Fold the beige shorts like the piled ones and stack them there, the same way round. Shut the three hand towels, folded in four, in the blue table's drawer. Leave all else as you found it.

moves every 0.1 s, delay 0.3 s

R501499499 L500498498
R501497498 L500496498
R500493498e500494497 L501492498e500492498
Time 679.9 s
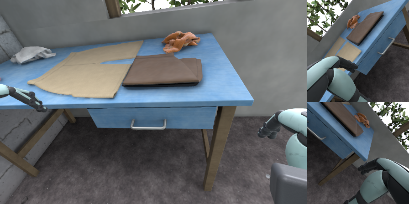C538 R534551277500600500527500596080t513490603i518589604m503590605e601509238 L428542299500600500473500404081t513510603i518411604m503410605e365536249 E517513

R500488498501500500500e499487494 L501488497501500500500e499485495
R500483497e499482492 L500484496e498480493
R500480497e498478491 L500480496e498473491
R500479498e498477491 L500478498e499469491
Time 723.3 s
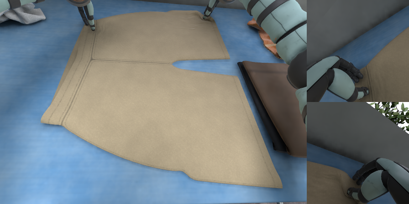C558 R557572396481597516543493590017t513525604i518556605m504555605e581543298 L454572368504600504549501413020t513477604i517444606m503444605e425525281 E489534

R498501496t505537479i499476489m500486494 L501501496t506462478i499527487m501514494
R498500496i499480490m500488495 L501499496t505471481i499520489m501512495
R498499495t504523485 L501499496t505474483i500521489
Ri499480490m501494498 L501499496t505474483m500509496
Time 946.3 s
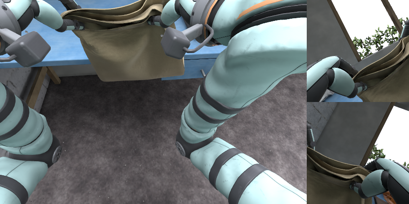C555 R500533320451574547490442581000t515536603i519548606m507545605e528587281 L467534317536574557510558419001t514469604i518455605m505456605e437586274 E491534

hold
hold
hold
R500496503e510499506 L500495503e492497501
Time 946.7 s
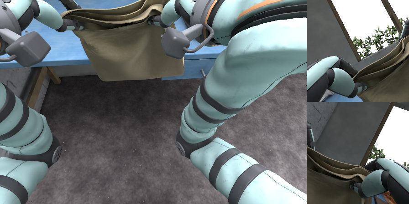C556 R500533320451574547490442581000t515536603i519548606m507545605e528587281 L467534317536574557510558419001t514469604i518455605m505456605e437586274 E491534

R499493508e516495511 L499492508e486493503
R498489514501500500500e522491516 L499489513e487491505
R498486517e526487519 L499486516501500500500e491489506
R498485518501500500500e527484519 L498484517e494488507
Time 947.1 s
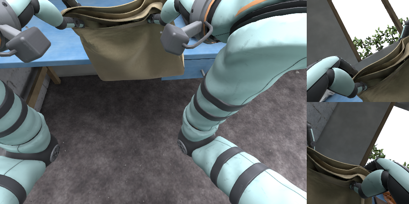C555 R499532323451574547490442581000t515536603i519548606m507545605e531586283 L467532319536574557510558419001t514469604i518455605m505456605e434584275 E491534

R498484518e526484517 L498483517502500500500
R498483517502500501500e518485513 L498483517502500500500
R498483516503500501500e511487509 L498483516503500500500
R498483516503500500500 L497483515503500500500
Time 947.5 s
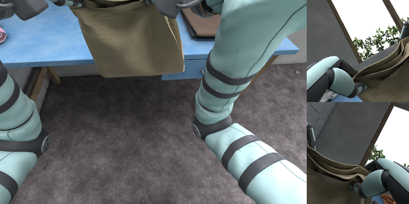C555 R498527331452574547490442581000t516536603i519548606m507545605e541578291 L466527327536574558510558419001t514469604i518455605m505456605e432578278 E491534

R498481515503500501500 L498482515503500500500
R499481515503500501500 L498481515504500501500
R499482515504500501500 L498481515504500501500
R498482515 L498482515503500500500
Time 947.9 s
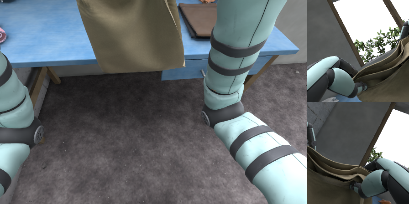C555 R497521338452572550490439579000t516536603i519548606m507545605e544573294 L465521334535572560510561421001t514469604i518455605m505456605e430573280 E491534

R498482515503500500500 L498482515503500500500
R498481516 L497482516
R498482516502500501500 L498482516502500500500
R498482515502500501500 L498482515
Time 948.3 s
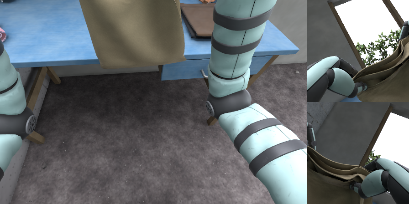C556 R496512347451570553490436576000t516536603i519549606m507545605e545565297 L464512343535569563509564424001t514469604i518455605m505456605e429565283 E491534

R498483514 L497483514502499500500
R499486511502501501500 L498486511
R499490507 L499490506502500500500
R500494502501500500500 L500494502
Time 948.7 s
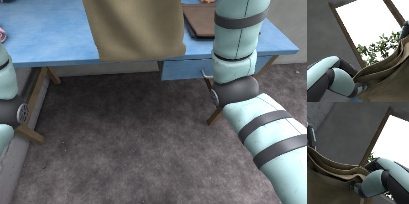C556 R495506354451568554490434575000t516536603i519549606m507545605e546559299 L464506350535569564509565425001t514469604i518455605m505456605e429559284 E491534

R500497499
hold
hold
hold
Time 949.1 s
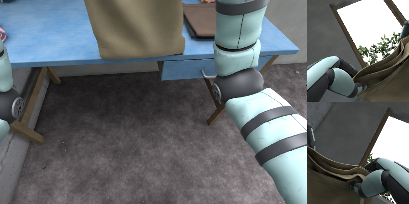C556 R495503357451567555491433574000t516536603i519549606m507545605e546555300 L463503353534567565509567426001t514469604i518455605m505456605e429556285 E491534

hold
hold
R500499498 L501498498
hold
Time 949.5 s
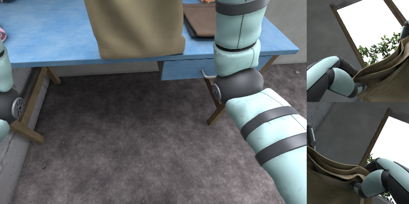C556 R495503357451567555491433574000t516536603i519549606m507545605e546556300 L463503353535567565509567426001t514469604i518455605m505456605e429556285 E491534

R500498498
hold
hold
L500498498
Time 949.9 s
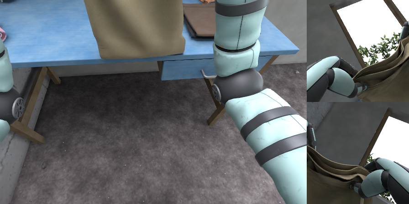C556 R495503357451567555491433574000t516536603i519549606m507545605e546556300 L463503353535567565509567426001t514469604i518455605m505456605e429556285 E491534

hold
hold
hold
hold
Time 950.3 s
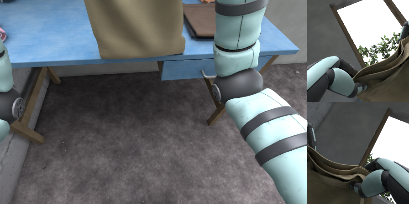C556 R495503357451567555491433574000t516536603i519549606m507545605e545556300 L463503353535567565509567426001t514469604i518455605m505456605e429556285 E491534

L500498497
R501498496 L501498496 B502500500
R501498494 L501498495 B504500500
R501499494 L501499494 B505500500
R501499492 L501499492 B507500500
R501497490 L501498490 B509500500
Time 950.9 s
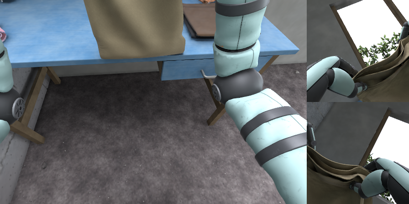C555 R495503356451567555491433574000t516536603i519549606m507545605e545556300 L464503352535567566509567426001t514469604i518455605m505456605e429556286 E491534

R501497489 L502498489 B510500500
R502498488 L502498488 B511500500
R503498486 L502498487 B512500500
R503498485 L502498485 B513500500
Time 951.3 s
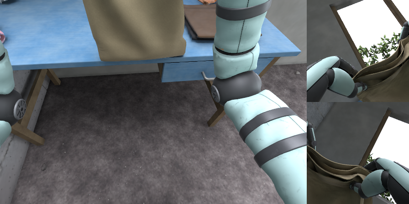C555 R495503353451567555491433574000t516536603i519549606m507545605e545557300 L464503349535567565509567426001t514469604i518455605m505456605e429557286 E491534

R502498484 L502498484 B514500500
R502498484 L502498484 B515500500
R503498484 L503498484 B515500500
R503498483 L503498483 B516500500
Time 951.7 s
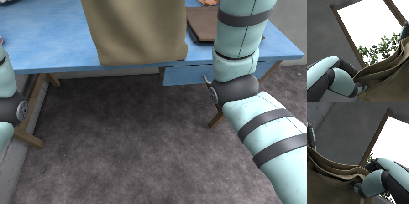C555 R496503347451567555491433573000t516536603i519549606m507545605e544558300 L465503343535567566509567426001t514469604i518455605m505456605e430558286 E491534

R503498482 L504498482 B516500500
R502499483 L503498483 B516500500
R502498483 L503498483 B516500500
R502498483 L502498483 B516500500
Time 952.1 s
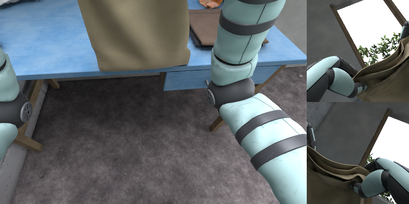C555 R497503341451567555491433573000t516536603i519549606m507545605e543559299 L466503337535567566509567427001t514469604i518455605m505456605e431559285 E491534

R503498484 L503498484 B515500501
R503498485 L503498485 B514500501
R502497485 L502497485 B513500500
R502498486 L502497485 B512500500
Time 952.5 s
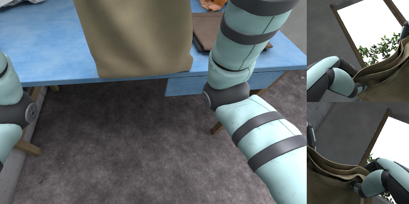C556 R498503333451567555491433574000t516536603i519549606m507545605e539560298 L467503330535567566509567427001t514469604i518455605m505456605e433559286 E491534

R502498487 L502498487 B511500500
R502498488 L502499489 B510500500
R502498490 L501498490 B509500500
R501498491 L501498491 B507500500
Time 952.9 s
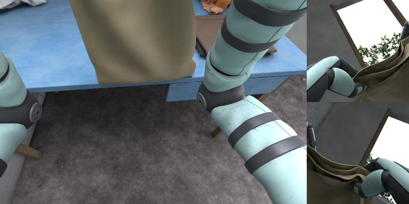C555 R499503328451567555491433574000t516536603i519549606m507545605e536560297 L468503324535567566509567427001t514469604i518455605m505456605e436559286 E491534

R501497493 L501498493 B505500500
R501497494 L501497494500501500500 B504500500
L501497495
hold
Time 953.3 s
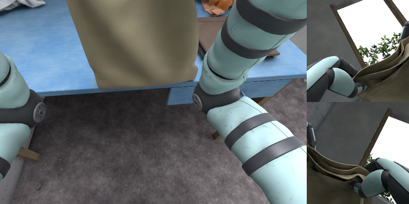C556 R499503324451567555491433574000t516536603i519549606m507545605e534560296 L468503321535567565509567426001t514469604i518455605m505456605e437559286 E491534

R501498497
hold
R500498498
hold
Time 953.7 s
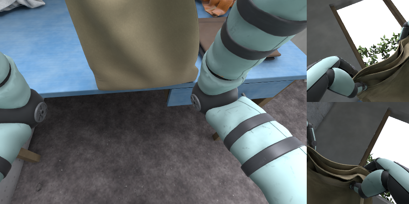C556 R500503324451567555491433574000t516536603i519549606m507545605e534560296 L468503320535567565509567426001t514469604i518455605m505456605e438559285 E491534

hold
hold
hold
hold
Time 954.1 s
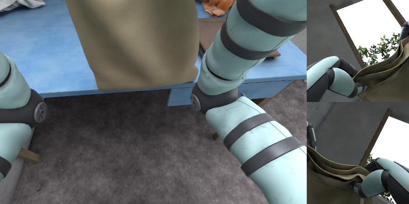C555 R499503324451567555491433574000t516536603i519549606m507545605e534560296 L468503320535567565508567426001t514469604i518455605m505456605e438559286 E491534

R500495501e509498503 L500495501
R500491505501500500500e514494506 L499491505501500500500
R500487509e513491506 L498486508
R499484512501500500500 L498484511501500500500
R498482512502500501500 L497482512502500500500
R498482512502500501500 L497482512
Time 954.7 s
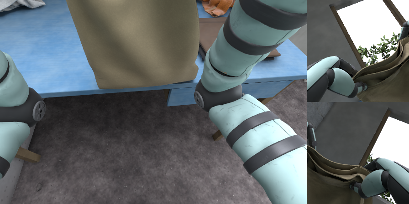C556 R499501326451567556491433573000t516536603i519549606m507545605e537557298 L468501322535567565508567427001t514469604i518455605m505456605e437556286 E491534

R498482512502500500500 L497483513502499500500
R499482513502500500500 L498483513
R498482512502500501500 L498483512502500500500
R499483512502500501500 L498483511
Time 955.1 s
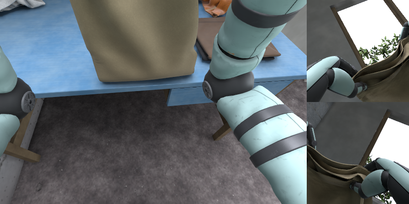C556 R498495331451566557491432572000t516536603i519549606m507545605e539552299 L467494328535566566508568427001t514469604i518455605m505456605e435552287 E491534

R499487509 L498486508502500500500
R499491505 L499491505
R500494501 L499495502
hold
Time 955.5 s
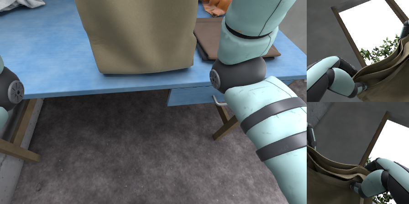C556 R498487339451565558491430571000t516536603i519549606m507545605e541545300 L466487335534565568508570429001t514469604i518455605m505456605e433545287 E491534

hold
hold
R500498498
hold
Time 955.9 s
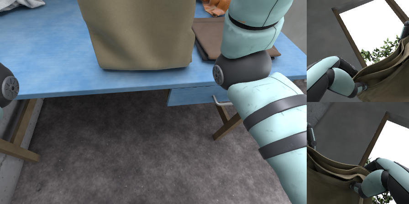C556 R497485340450564558491430570000t516536603i519549606m507545605e541544300 L465486336535564568508570430001t514469604i518455605m505456605e433544287 E491534

hold
hold
hold
hold
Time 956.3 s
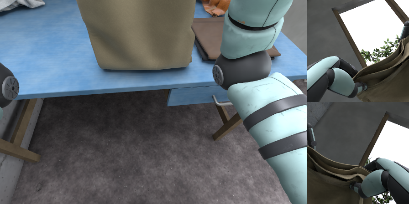C556 R497486340450564558491430570000t516536603i519549606m507545605e541544300 L465486336534564568509570430001t514469604i518455605m505456605e433544287 E491534

hold
hold
hold
R500498501 L500497501
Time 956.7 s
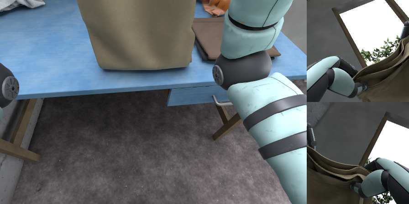C556 R497486340450564558491430570000t516536603i519549606m507545605e541544300 L465486336534564568509570430001t514469604i518455605m505456605e433544287 E491534

R500497504 L500497504
R499496507 L499497507
R499496510501500500500 L498496510
R499496511 L498495511
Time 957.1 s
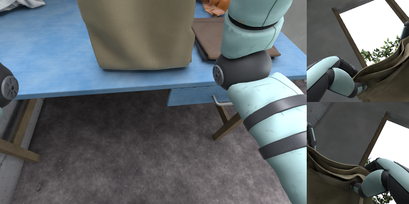C556 R497485341450564558491430571000t516536603i519549606m507545605e542544300 L465485337534564568509570430001t514469604i518455605m505456605e433544287 E491534

R499496511 L499496511
R498495510 L499496510
R498495510 L498496510
R499496507 L499496507
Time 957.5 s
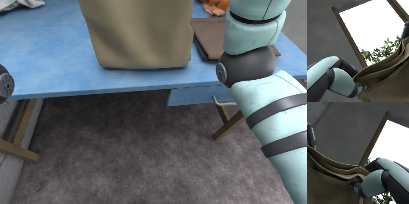C556 R497484347450564558491429570000t516536603i519549606m507545604e543542301 L465484343534564568508570429001t514469604i518455605m505456605e432542287 E491534

R500497504 L500497504
hold
hold
R500498498 L500498498
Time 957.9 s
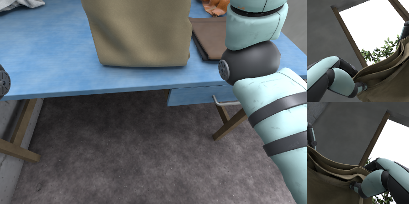C556 R496484351450564559491429570000t516536603i519549606m507545604e543541301 L464484347535564568508570429001t514469604i518455605m505456605e432541287 E491534

hold
hold
hold
hold
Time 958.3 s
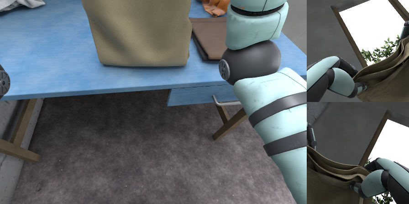C556 R496483351450564559491429570000t516536603i519549606m507545604e543541301 L464483347534564568509570430001t514469604i518455605m505456605e432541287 E491534

hold
hold
hold
hold
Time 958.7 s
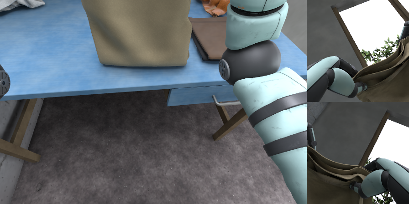C556 R496484351450564559491429570000t516536603i519549606m507545604e543541301 L464483347534564568509570430001t514469604i518455605m505456605e432541287 E491534

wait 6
R500495501 L500495501
R500492504 L499492503
R499489506 L499490506
R499488509 L499489509
R499491511 L498490511501500500500
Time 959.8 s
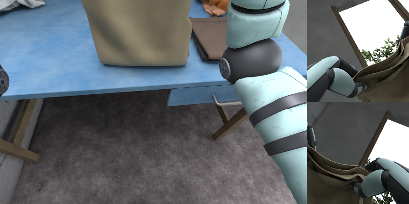C556 R496482352450564559491429570000t516536603i519549606m507545604e543539301 L464482348535564568508570430001t514469604i518455605m505456605e432540287 E491534

R499493512502500501500 L498493512502500501500
R498495513 L498495513503500500500
R498496513502501500500 L498496513503500500500
R499497510502500500500 L498497510
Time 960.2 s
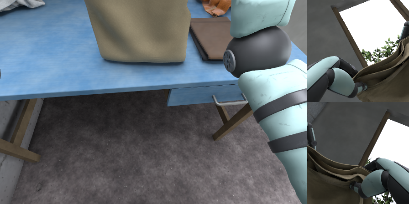C556 R495479358450564559491429570000t516536603i519549606m507545604e543535301 L463479354534564569508571430001t514469604i518455605m505456605e432535287 E491534

R500497506502500501500 L499498506
R500498502 L500498502501499500500
R500498499
hold
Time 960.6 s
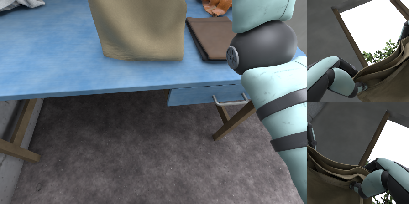C556 R495478363450562561492427568000t516536603i519549606m507545604e544534300 L463478359534562570508573432001t514469604i518455605m505456605e431534287 E491534

hold
hold
hold
hold
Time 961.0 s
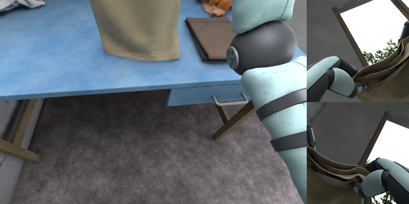C556 R495478363450562561492427568000t516536603i519549606m507545604e544534301 L463478359534562571508573432001t514469604i518455605m505456605e431534287 E491534

hold
hold
hold
hold
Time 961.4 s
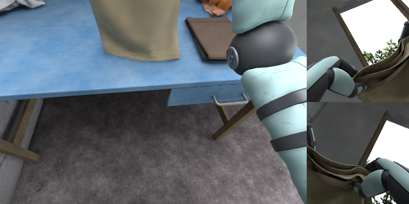C556 R495478363450562561492427568000t516536603i519549606m507545604e544534300 L463478359534562571508573432001t514469604i518455605m505456605e431534287 E491534

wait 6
R500496499 L500496499
R500493500 L500493500
R500490501 L500490501
R500488502 L500488502
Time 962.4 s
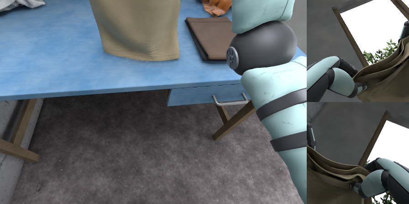C556 R494478363450562561492427568000t516536603i519549606m507545604e544534300 L463478359534562571508573432001t514469604i518455605m505456605e431534287 E491534

R500487502 L500488502
R500487502 L499488502
R500490501 L499490502
R500493500 L500492500
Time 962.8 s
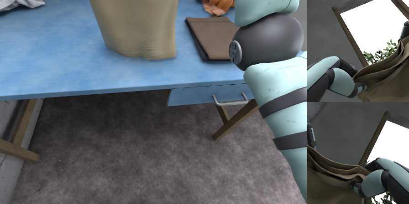C556 R494475365450562561492427568000t516536603i519549606m507545604e543531300 L463475361534562571508573432001t514469604i518455605m505456605e432531287 E491534

hold
hold
hold
hold
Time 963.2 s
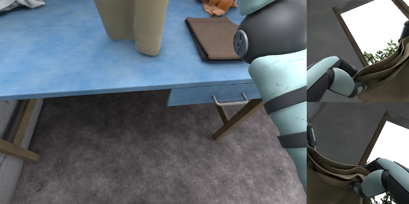C556 R494471366450562561492427568000t516536603i519549606m507545604e543526299 L462471362534562571508573432001t514469604i518455605m505456605e433526286 E491534

hold
hold
hold
hold
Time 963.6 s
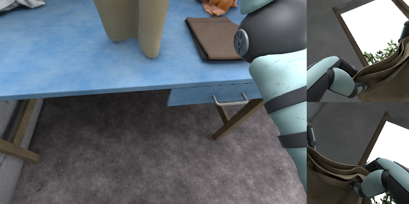C556 R494471366450562561492427568000t516536603i519549606m507545604e543526299 L462471362534562571508573432001t514469604i518455605m505456605e433526286 E491534

hold
hold
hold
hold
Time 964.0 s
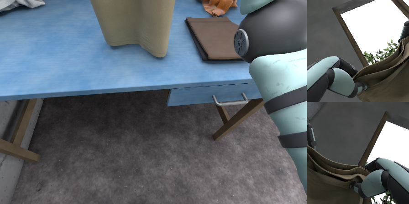C556 R494471366450562561492427568000t516536603i519549606m507545604e543526299 L462471362534562571508573432001t514469604i518455605m505456605e433526286 E491534

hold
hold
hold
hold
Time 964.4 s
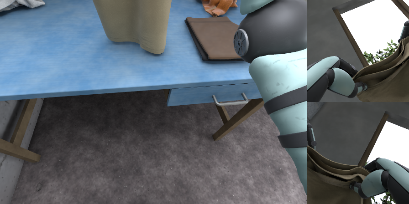C556 R494471366450562561492427568000t516536603i519549606m507545604e543526299 L462471362534562571508573432001t514469604i518455605m505456605e433526286 E491534

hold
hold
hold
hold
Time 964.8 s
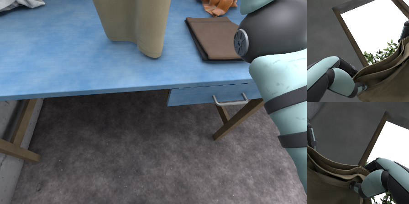C556 R494471366450562561492427568000t516536603i519549606m507545604e543526299 L462471362534562571508573432001t514469604i518455605m505456605e433526286 E491534

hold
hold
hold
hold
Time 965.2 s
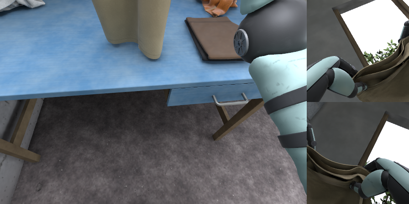C556 R494471366450562561492427568000t516536603i519549606m507545604e543526299 L462471362534562571508573432001t514469604i518455605m505456605e433526286 E491534

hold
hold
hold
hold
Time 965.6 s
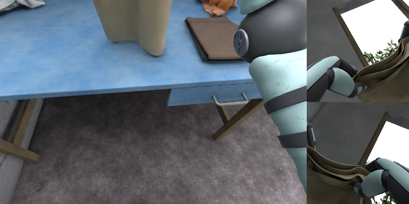C556 R494471366450562561492427568000t516536603i519549606m507545604e543526299 L462471362534562571508573432001t514469604i518455605m505456605e433526286 E491534

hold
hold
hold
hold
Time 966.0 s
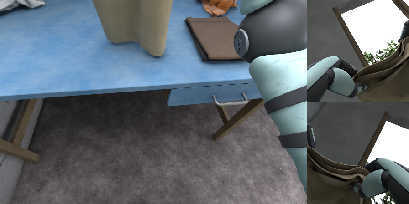C556 R494471366450562561492427568000t516536603i519549606m507545604e543526299 L462471362534562571508573432001t514469604i518455605m505456605e433526286 E491534

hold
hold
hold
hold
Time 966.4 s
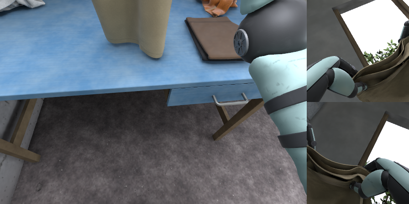C556 R494471366450562561492427568000t516536603i519549606m507545604e543526299 L462471362534562571508573432001t514469604i518455605m505456605e433526286 E491534

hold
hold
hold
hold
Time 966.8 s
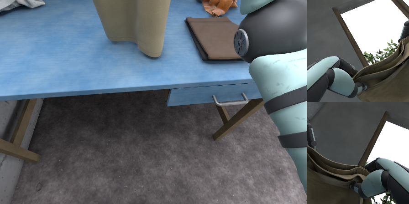C556 R494471366450562561492427568000t516536603i519549606m507545604e543526299 L462471362534562571508573432001t514469604i518455605m505456605e433526286 E491534

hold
L501496498
L501494498
R501497498 L501492498
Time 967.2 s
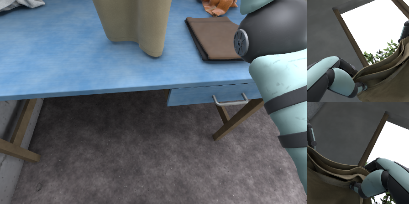C556 R494471366450562561492427568000t516536603i519549606m507545604e543526299 L462471362534562571508573432001t514469604i518455605m505456605e433526286 E491534

L501491498
L501490498
L501490498
L501490498
